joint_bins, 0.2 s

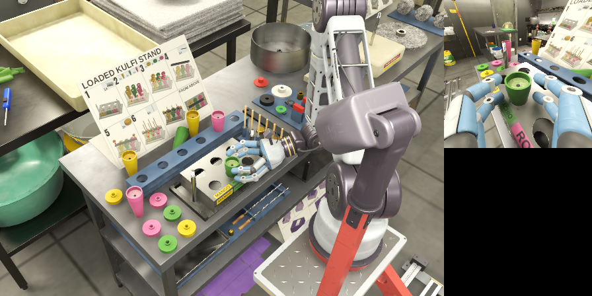R joints 40 52 140 86 72 -102, 606 -7 96, 52 80 -29, 84 -54 0, 52, tips 19 -34 147, 18 34 147, -18 34 146, -18 -34 147. Torso joints 503. Camera 36 609 992, 51 -50 -70, -70 -72 0

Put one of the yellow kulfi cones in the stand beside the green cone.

136 123 129 119 127 133 104 128 128 128 128 128 128 128 128 128 128 128 128 128
